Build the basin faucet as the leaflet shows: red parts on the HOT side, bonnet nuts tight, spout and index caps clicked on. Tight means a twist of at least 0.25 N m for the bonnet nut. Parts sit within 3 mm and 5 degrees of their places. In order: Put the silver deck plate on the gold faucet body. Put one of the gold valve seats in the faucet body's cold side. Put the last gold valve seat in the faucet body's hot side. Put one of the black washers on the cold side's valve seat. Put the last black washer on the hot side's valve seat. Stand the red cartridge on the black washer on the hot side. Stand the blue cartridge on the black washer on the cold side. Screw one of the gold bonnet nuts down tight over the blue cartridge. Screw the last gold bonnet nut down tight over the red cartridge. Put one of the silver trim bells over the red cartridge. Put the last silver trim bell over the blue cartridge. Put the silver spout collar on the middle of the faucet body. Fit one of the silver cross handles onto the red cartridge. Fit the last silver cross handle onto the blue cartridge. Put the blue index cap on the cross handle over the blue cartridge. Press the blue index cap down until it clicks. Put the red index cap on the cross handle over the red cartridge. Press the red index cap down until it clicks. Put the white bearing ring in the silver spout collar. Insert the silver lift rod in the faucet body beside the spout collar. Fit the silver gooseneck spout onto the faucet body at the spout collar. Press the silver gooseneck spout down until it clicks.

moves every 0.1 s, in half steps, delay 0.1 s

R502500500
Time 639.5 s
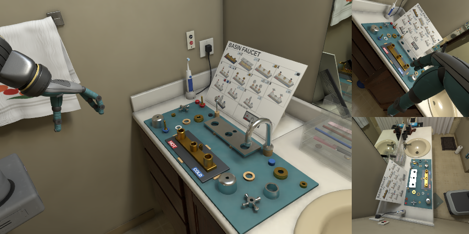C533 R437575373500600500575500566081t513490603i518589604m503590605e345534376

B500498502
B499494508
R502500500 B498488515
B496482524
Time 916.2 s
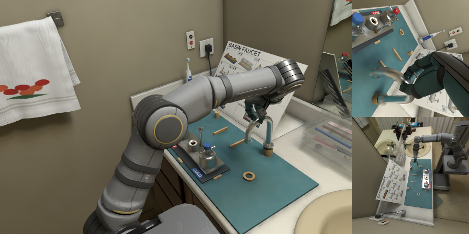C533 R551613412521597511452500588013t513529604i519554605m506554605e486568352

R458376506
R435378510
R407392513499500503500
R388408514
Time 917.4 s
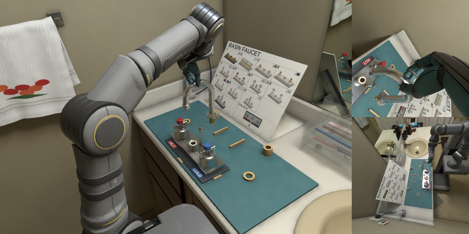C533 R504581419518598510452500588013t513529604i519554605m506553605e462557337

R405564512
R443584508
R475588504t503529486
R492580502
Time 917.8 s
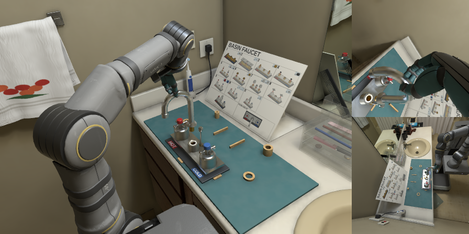C533 R489591421517598510452500588013t513529604i519554605m506553605e456556329

R498554501
R500530500
hold
hold
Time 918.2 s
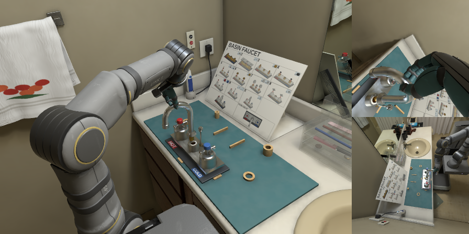C533 R489599421517598510452500588013t513528604i519554605m506553605e456556328

hold
hold
R499500498499498498500
R498502496500494496500
R500506496
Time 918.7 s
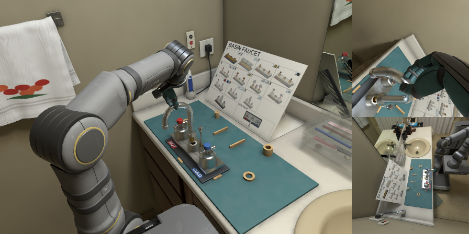C533 R489600420517598510452500588013t513528604i519554605m506553605e456556328

R501510497
R500512500501498497500
R500514500
R500516500
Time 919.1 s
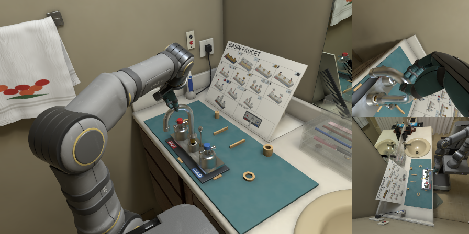C533 R489601420519598510450501587013t513528604i519554605m506553605e455556327

R500516500
R498516501t502529486
R499514503
R499514503
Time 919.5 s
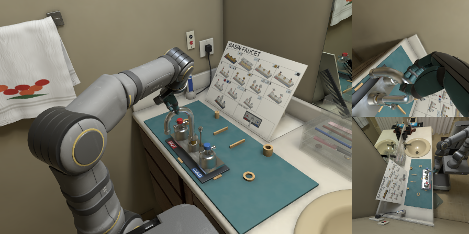C533 R489604420519598510450501586013t512529604i519554605m506553605e455556327

R499514503
R500516500
R500516500
R500516500
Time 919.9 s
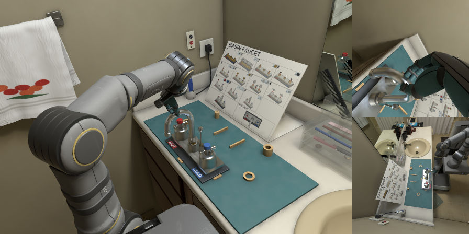C533 R489607420519598510450501586013t512529604i519554605m506554605e455556327

R498514501
R498514501
R498514501
hold
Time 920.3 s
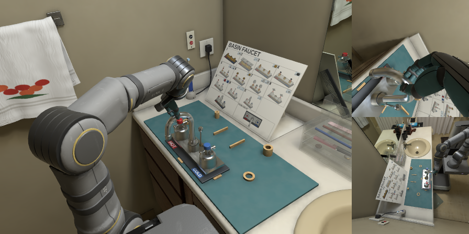C533 R489609420519598510450501586013t512529604i519554605m506554605e455556327

hold
R501502502
hold
hold
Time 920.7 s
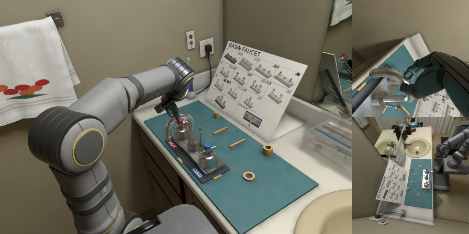C533 R489610420519598511450500586013t512528604i519554605m506554605e455556327

Rt502525489i499487495m499487494
Rt501511497i500494499m499494498
Rt500499500i500501500m500501500
hold
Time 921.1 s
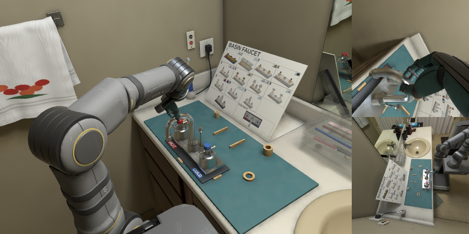C533 R489610420519598511450501586014t512527605i520554605m505554605e455556327

Rt500499500i499502500m500502500
Rt500499500i499502500m500502500
Rt500496500i500505500m500504500
Rt501492499i501506500m500505500
Rt501494500i501503500m500503500
